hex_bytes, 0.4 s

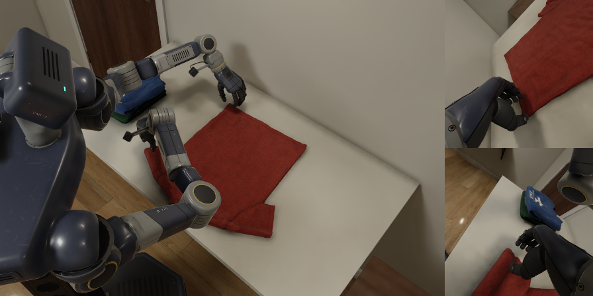R -247 1046 892, 0 100 0, -56 0 83, 39, tips 15 20 124, 21 74 125, 4 74 125, -12 74 122, -27 76 109. L 30 1054 1106, 4 100 6, -79 0 61, 34, tips 15 -22 124, 21 -71 125, 4 -71 125, -12 -71 122, -28 -73 110. Base. Camera 1897, 0 77 64, 100 0 0

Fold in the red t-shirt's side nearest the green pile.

80180680F8088057FB9748008008008008008008008008008008008008008008007FA80880F802814814A70800800800800800800800800800800800800800800800800800800
